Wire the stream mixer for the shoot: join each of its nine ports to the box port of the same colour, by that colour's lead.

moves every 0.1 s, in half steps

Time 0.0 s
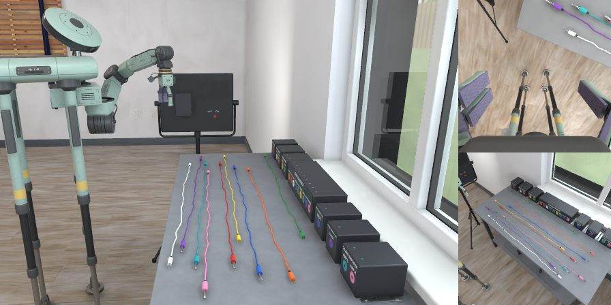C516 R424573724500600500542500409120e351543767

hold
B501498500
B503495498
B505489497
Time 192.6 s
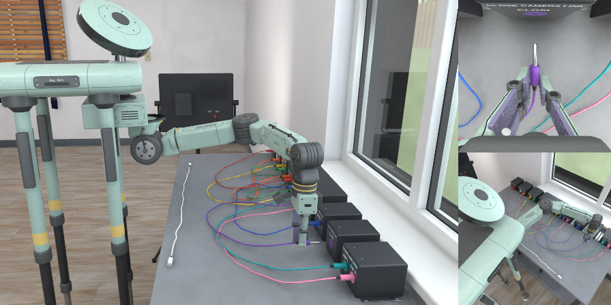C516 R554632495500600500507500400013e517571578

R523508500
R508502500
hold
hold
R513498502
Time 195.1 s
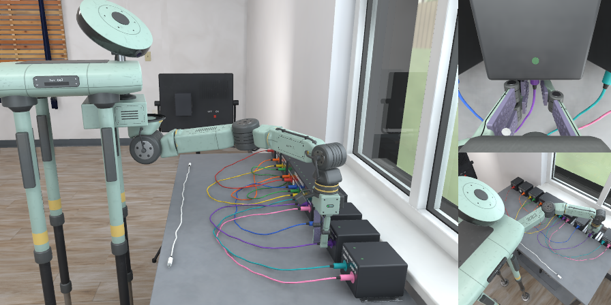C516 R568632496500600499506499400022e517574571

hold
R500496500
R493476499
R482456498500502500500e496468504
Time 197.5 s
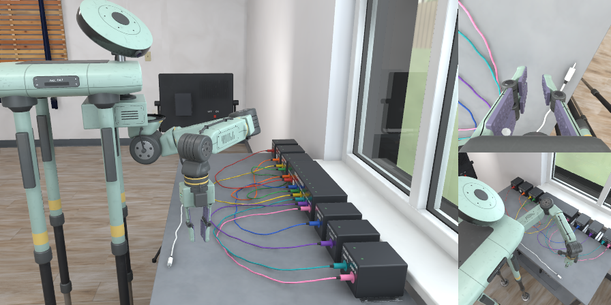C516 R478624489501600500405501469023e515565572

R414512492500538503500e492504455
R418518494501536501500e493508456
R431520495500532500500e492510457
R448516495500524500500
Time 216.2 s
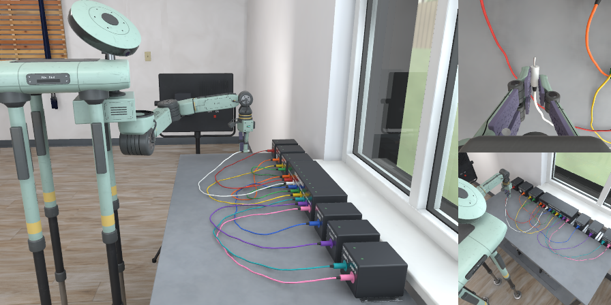C516 R520625703499600500535500406010e432576691

R569498505501538499500e571502484
R566502505500536500500e567500479
R562512506501532499500
R561526505501520499500
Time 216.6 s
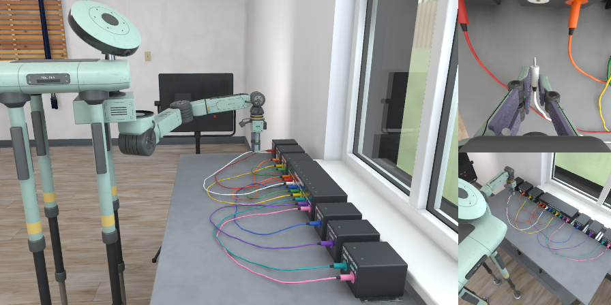C516 R536626704500600500508500400010e447576687

R557540503
R549536505
R538520505
R521508502
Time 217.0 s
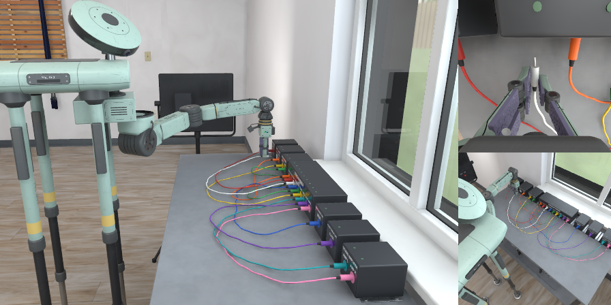C516 R545632705499600500506500400010e458580682

R508502500
hold
hold
hold
hold
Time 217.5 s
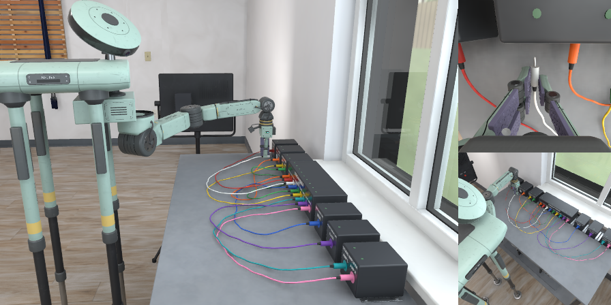C516 R546632705500600500507500400010e459580682

R513500499
R525500500
R530502499
R525502500
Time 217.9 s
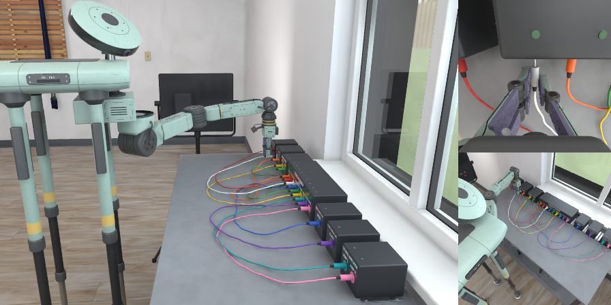C516 R550632705500600500507500400010e464580679

R523500500
R524498502
R527500502
R530500502
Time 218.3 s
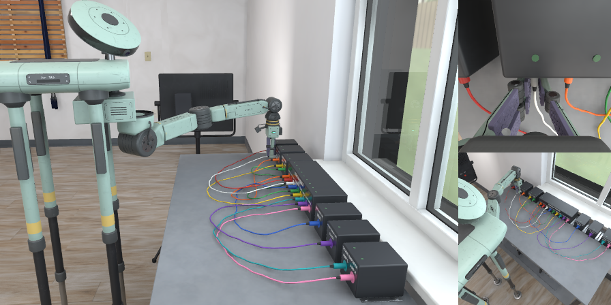C516 R553632705499600499507500400010e470580674

R524500502
hold
hold
R506500500
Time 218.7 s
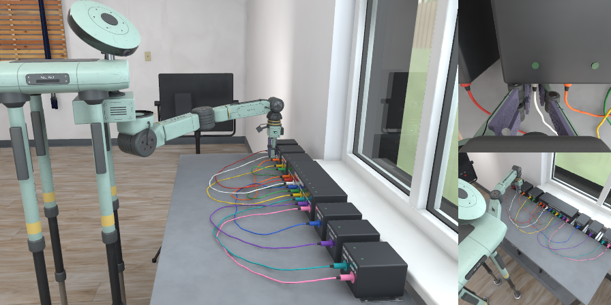C516 R555632705498600499507500400010e473580672

R499500501
R496500501
hold
hold
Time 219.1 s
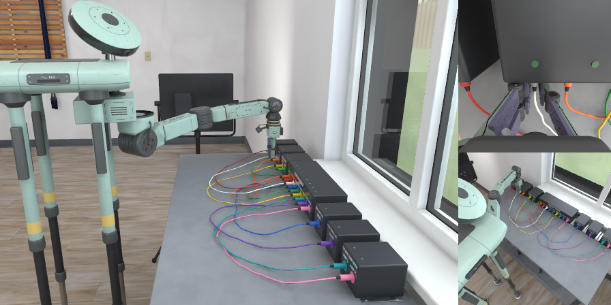C516 R554632705500600500507500400010e470581675

R499498499500500500515
Re496494501
hold
hold
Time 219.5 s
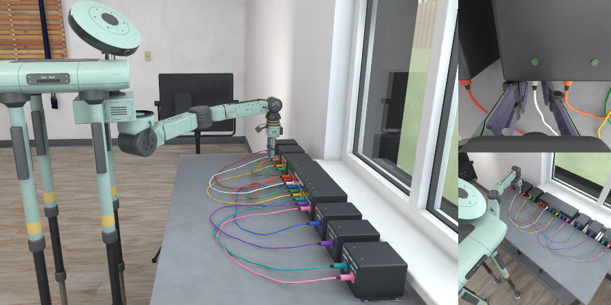C516 R554632705500600500507500400025e469580675

hold
hold
R499498501
R493480501
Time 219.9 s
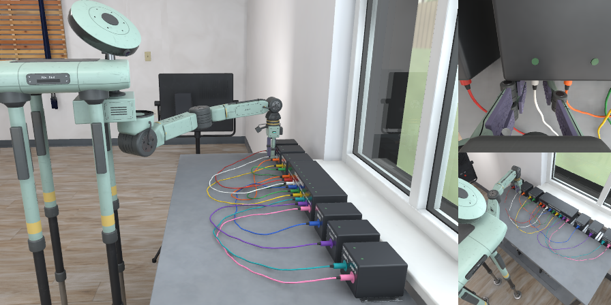C516 R554632705500600500507500400026e469580675

R483458500
R455446497
R428446495e415468547
R411446495
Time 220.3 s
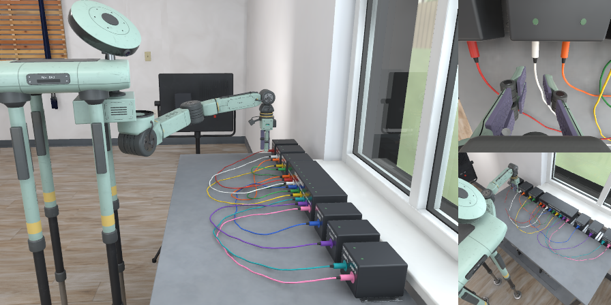C516 R546623705500600501507501400026e459575681

R407442493
R407440493
R411440495e415468522
R414440495
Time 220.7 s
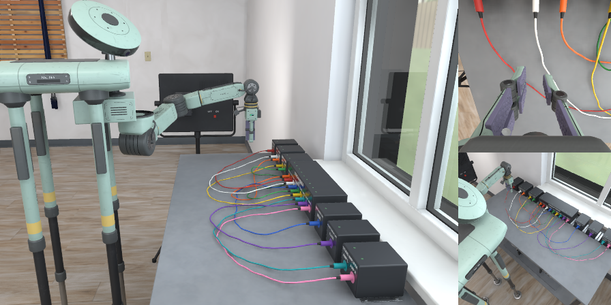C516 R525609703501600501507501400026e440569688

R415440494
R431450495
R449464497e455470500
R473482498e475474497
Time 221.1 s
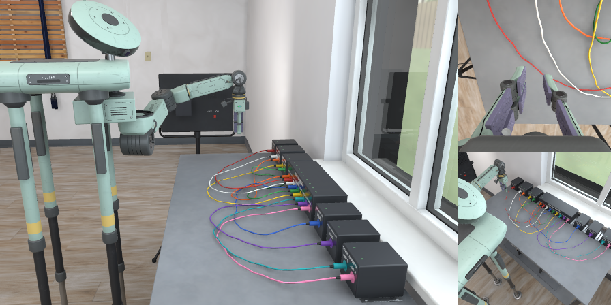C516 R512600703500600501507500400026e427564689

R490494498
hold
hold
hold
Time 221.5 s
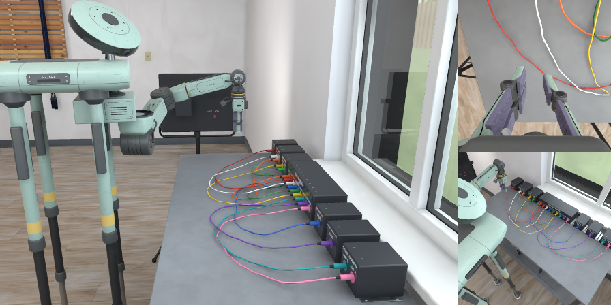C516 R512600702500600500507500400026e425562689

hold
R500500500
hold
hold
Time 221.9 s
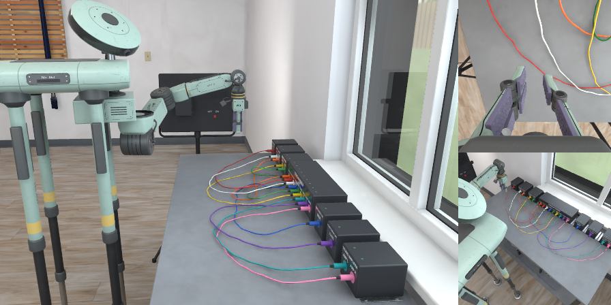C516 R512600702500600500507500400026e425562689

hold
hold
hold
hold
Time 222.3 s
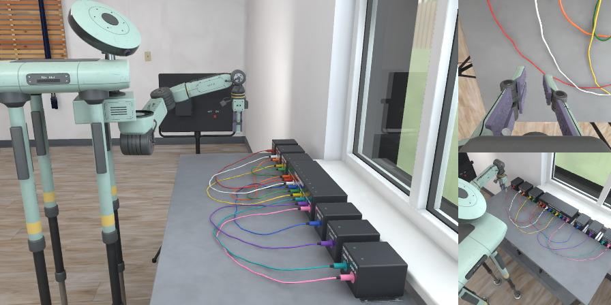C516 R512600702500600500507500400026e425562689

done
